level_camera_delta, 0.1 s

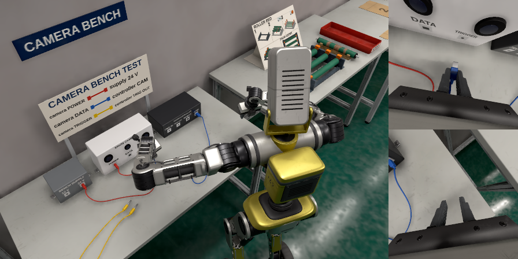R 231 1147 1198, -10 94 33, 96 0 29, 30. L -265 1215 996, -9 91 42, 79 -19 58, 15. Base. Camera 1281, -3 72 69, 100 4 0

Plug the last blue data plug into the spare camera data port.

R500500500500500500500 L449507488493493514485 B500500500
